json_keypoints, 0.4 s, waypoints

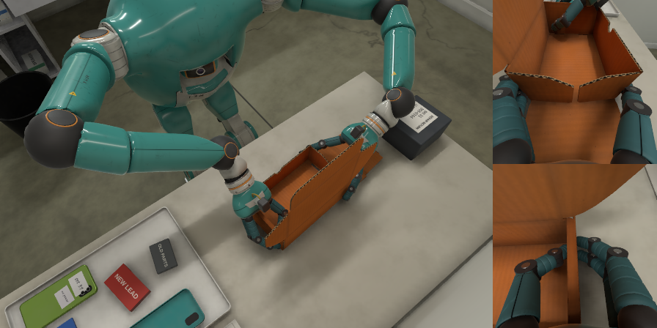R 622 -106 26, 73 8 -68, 12 -99 1, 3, tips 0 -13 142, 12 8 146, -12 8 146. L 553 91 30, 4 -88 -48, -100 -5 0, 126, tips 0 77 145, 12 -80 143, -12 -74 146. Base. Camera 820 -270 794, -45 24 -86, 55 84 -5
{"right": {"points": [534.3, -115.6, 107.3, 620.7, -94.2, 25.9, 623.4, -117.5, 26.0], "thumb": [0.0, -12.8, 142.4], "index": [11.5, 7.8, 145.6], "middle": [-11.5, 7.6, 145.6]}, "left": {"points": [548.0, 196.2, 87.8, 480.3, 87.1, 30.6, 626.2, 94.8, 30.1], "thumb": [0.0, 76.6, 144.9], "index": [11.5, -80.4, 143.3], "middle": [-11.5, -74.3, 145.9]}, "base": [0.0, 0.0, 0.000]}

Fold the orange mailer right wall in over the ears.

{"right": {"points": [533.2, -116.0, 108.3, 619.9, -95.4, 27.3, 622.3, -115.2, 27.3], "thumb": [0.0, 4.5, 134.2], "index": [11.5, -9.7, 136.7], "middle": [-11.5, -9.7, 136.8]}, "left": {"points": [547.4, 196.1, 87.8, 482.4, 87.4, 29.6, 624.0, 94.6, 30.7], "thumb": [0.0, 65.0, 149.2], "index": [11.5, -76.5, 145.2], "middle": [-11.5, -61.8, 149.8]}, "base": [0.0, -0.1, 0.000]}
